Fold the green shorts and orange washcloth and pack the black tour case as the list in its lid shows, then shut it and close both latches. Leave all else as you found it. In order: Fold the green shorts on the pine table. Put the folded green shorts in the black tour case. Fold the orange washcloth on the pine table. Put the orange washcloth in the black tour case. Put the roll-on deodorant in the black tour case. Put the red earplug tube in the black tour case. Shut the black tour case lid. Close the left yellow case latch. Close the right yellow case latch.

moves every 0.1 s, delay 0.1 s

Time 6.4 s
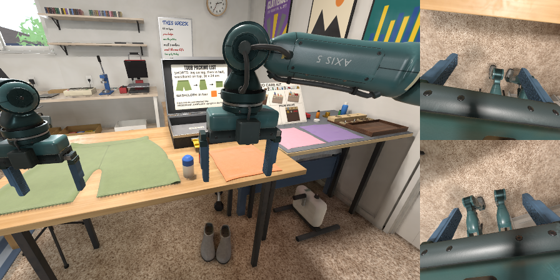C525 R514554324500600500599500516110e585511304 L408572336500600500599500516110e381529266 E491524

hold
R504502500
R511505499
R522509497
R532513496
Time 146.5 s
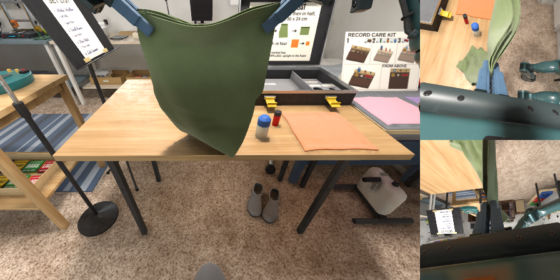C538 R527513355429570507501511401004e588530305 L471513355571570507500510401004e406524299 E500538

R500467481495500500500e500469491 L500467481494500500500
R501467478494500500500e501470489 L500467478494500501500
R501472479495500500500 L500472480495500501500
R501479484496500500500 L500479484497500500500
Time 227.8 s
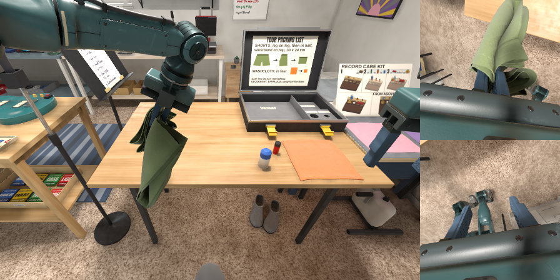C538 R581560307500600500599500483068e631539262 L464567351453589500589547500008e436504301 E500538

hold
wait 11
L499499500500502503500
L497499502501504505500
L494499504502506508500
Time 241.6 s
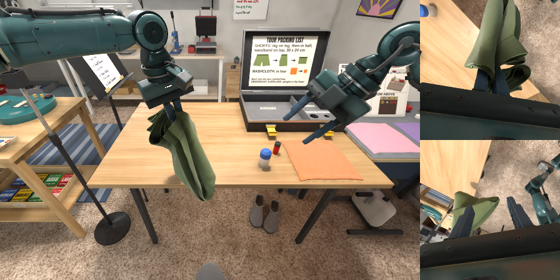C538 R550565341449585513549542423059e622545279 L479567352515598509415518450008e413514299 E500538

R481504514490505512497
R482505514490505512500
R482505514490506511500
R482506514490506511500
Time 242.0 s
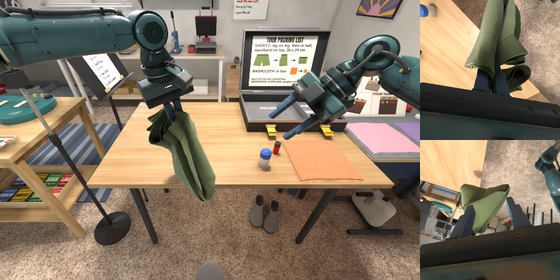C538 R542567347435576505536536414056e617548284 L479567352515598509415517450008e413514299 E500538

R482506513491506511500
R482506513490505511500
R482506513490505512496
R482507513490506512500
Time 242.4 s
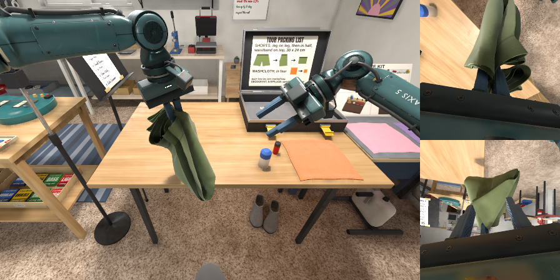C538 R534570353423563500521526406056e610554290 L479567352515598509415518450008e413514299 E500538

R483507513490506511497
R482507512490506511500
R482508512490506511500
R483508512490506512500
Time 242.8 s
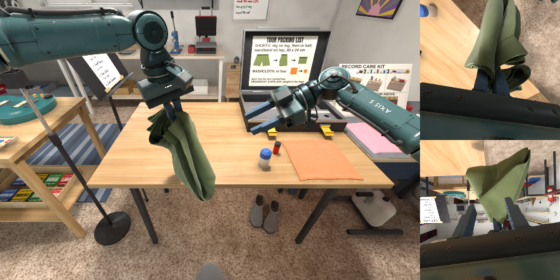C538 R527573358414551499511515402052e606558293 L479567352515598509415518450008e413514299 E500538

R484508511490505511500
R487506508493504509500
R491504506495503506500
R495502503497502503500
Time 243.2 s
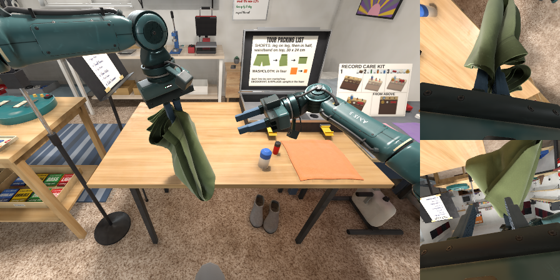C538 R519576363407536499501502400052e600565295 L479567352515598509415518450008e413514299 E500538

hold
hold
hold
hold
L499499500499501502500
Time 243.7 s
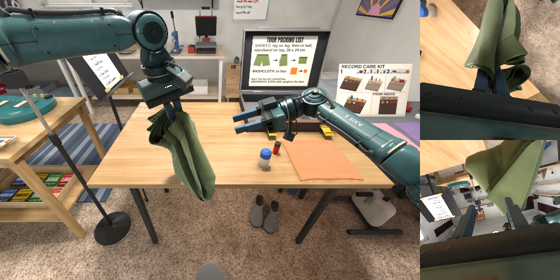C538 R519577363406534500500500400052e600565295 L479567352515598509415518450008e413514299 E500538

L499499500498502505500
L498499499496502509500
L497499499495503512500
L496499499495503513500
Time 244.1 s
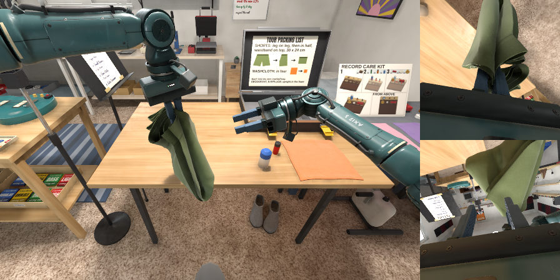C538 R519577363406534500500500400052e600565295 L478567352506600504413508451008e417514301 E500538

L496498500495503513500
L497498500494503513500
L497499500494503513500
L496499499494502513500
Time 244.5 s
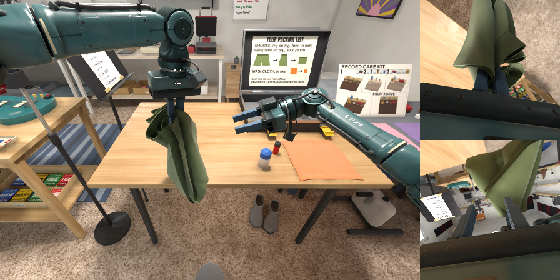C538 R519577363406534500500500400052e600565295 L477567352488599496411487455008e427512303 E500538

L496498499494502513500
L496498500495503513500e526499503
L497498500495503513500e526500502
L497497500494503513500
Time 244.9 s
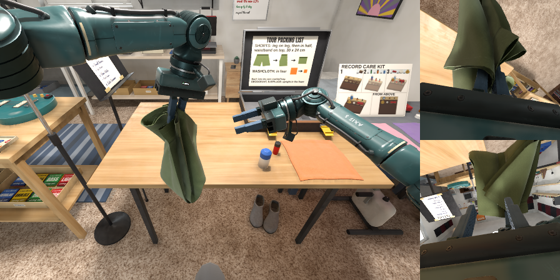C538 R519577363406534500500500400052e600565295 L475566352470595488414468460008e437513305 E500538

L496498500494503513500
L496498500494503513500
L496498500494503513500e527505499
L497498500494503513500e532500495
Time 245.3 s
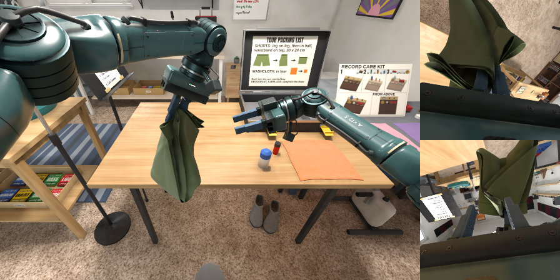C538 R519577363406534500500500400052e600565295 L474566352453586482420449468008e448515306 E500538

L497497500495502513500e535497493
L498496500496502511500e531498492
L498497500497502507500e522499494
L499498500498501504500
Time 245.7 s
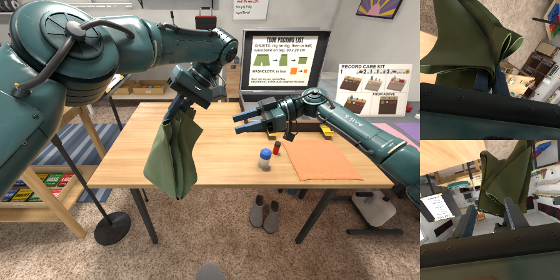C538 R519577363406534500500500400052e600565295 L473565352439576478429435474008e461515304 E500538

hold
hold
hold
hold
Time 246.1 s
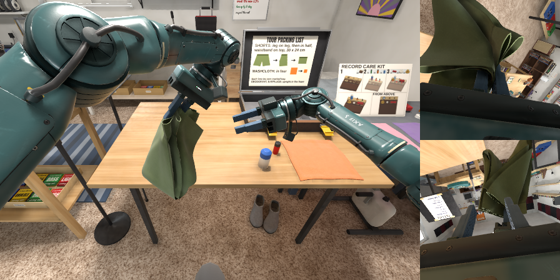C538 R519577363406534500500500400052e600565295 L473564352437574477430433475008e464515303 E500538

hold
hold
hold
hold
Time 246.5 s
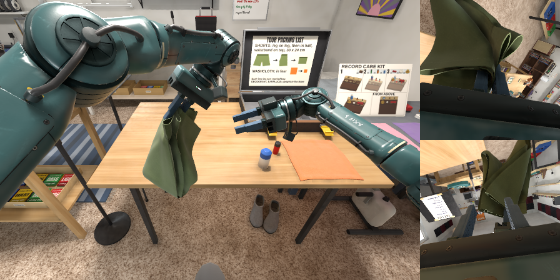C538 R519577363406534500500500400052e600565295 L473564352437574477430433475008e464515303 E500538

hold
hold
hold
hold
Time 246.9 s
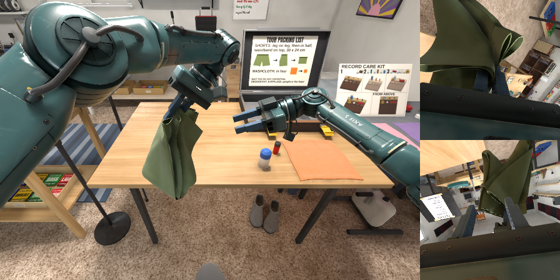C538 R519577363406534500500500400052e600565295 L473564352437574477430433475008e464515303 E500538

hold
hold
hold
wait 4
R497501501500499502497
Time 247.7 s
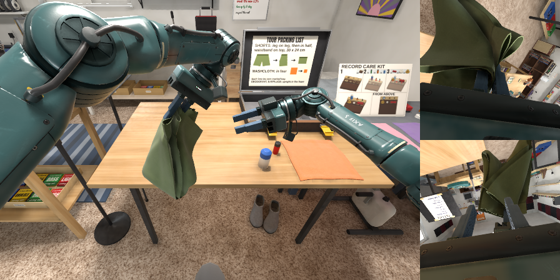C538 R519577363406534500500500400052e600565295 L473564352437574477430433475008e464515303 E500538

R493503502500497504500
R487506502499495506500
R483508504499494508500
R482508505500493508500
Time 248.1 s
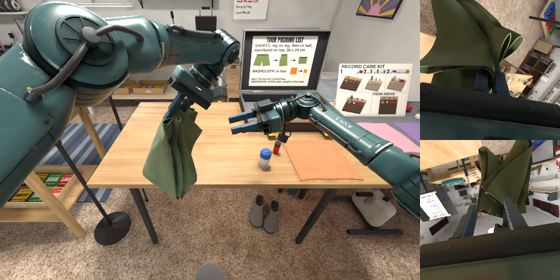C538 R515579364404528494506499400049e596567297 L473564352437574477430433475008e464515303 E500538

R482508505500493508500
R481508504499493508500
R481508504499493509497
R482508505499493509500
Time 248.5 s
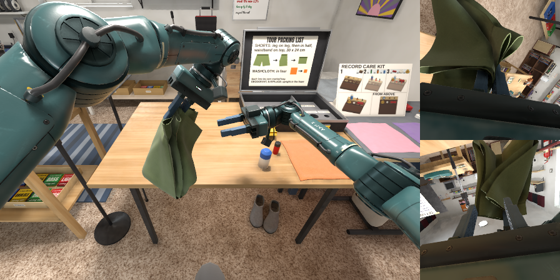C538 R507582366403516484516499401049e583570302 L473564352437574477430433475008e464515303 E500538

R483508504499493508500
R487506503500495506500
R492503501500498503500
R497502500500499501500e476487503
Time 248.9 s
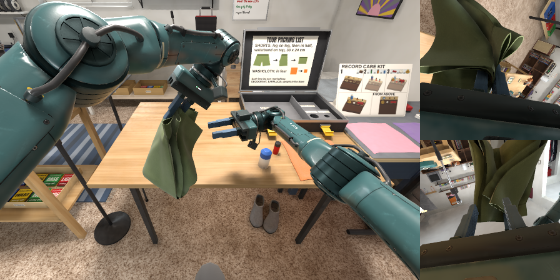C538 R501585367403505475525500403046e562566308 L473564352437574477430433475008e464515303 E500538

hold
hold
hold
hold
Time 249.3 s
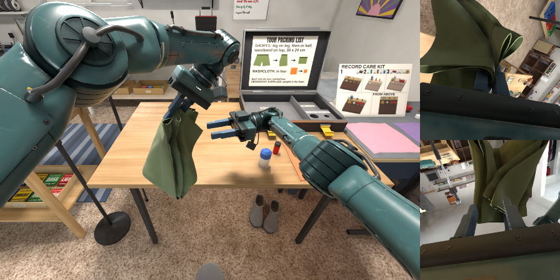C538 R500585367403504474526501403046e556563309 L473564352437574477430433475008e464515303 E500538

hold
hold
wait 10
R498500499e504504499
R495500498e509508499
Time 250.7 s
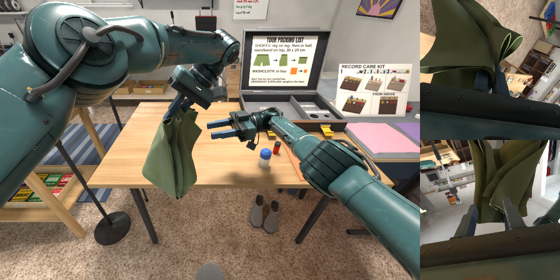C538 R500586367403504475526500403046e556563309 L473564352437574477430433475008e464515303 E500538

R492501498
R489501497500500500503
R487501496
R488501495
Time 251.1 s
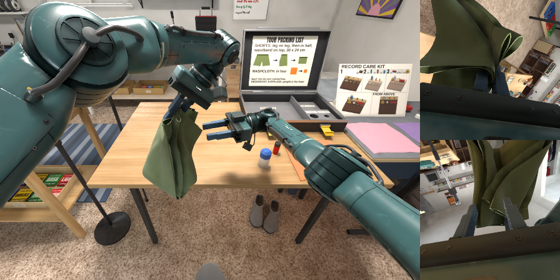C538 R496586366403504474526501403049e559566308 L473564352437574477430433475008e464515303 E500538

R488501496499500501500
R488501496
R487501496
R488501496500500500503
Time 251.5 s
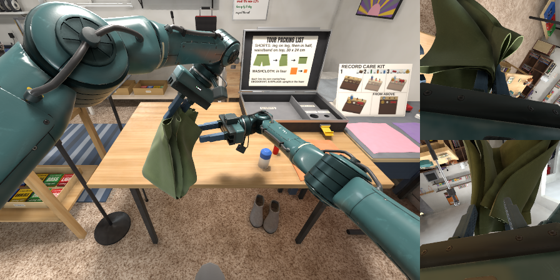C538 R491586364403503474526500403049e560569307 L473564352437574477430433475008e464515303 E500538

R488501496
R488501496
R490501497
R493500498
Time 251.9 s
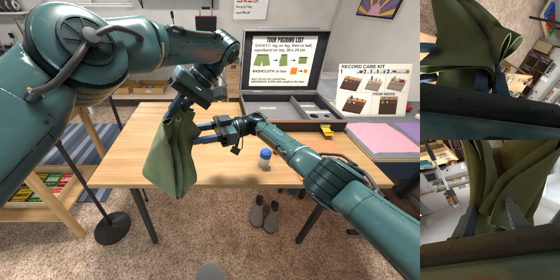C538 R486587363403503474526500403052e559571306 L473564352437574477430433475008e464515303 E500538

R497500499
hold
hold
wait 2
R499499500500500500494
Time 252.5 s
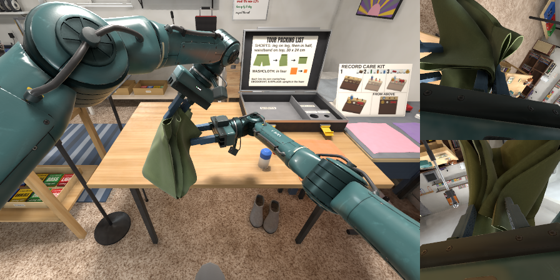C538 R484587362403503474526500403052e559571306 L473564352437574477430433475008e464515303 E500538

R499499500500500500490
R499499499500500500490
R499499499500500500490
R499500499500500500491
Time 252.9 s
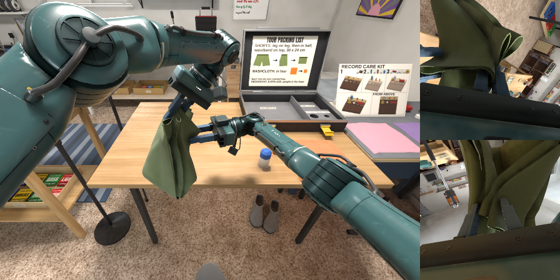C538 R484586362403503474526500403036e559572306 L473564352437574477430433475008e464515303 E500538

R499500499500500500490
R499499499500500500490
R499499500500500500490
R499499500
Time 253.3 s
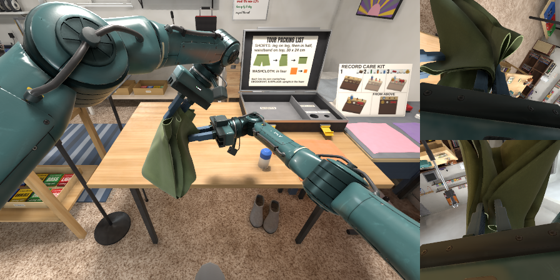C538 R483586362403503474526500403017e559572306 L473564352437574477430433475008e464515303 E500538

R499499499500500500494
R499499499500500500494
hold
R499500500
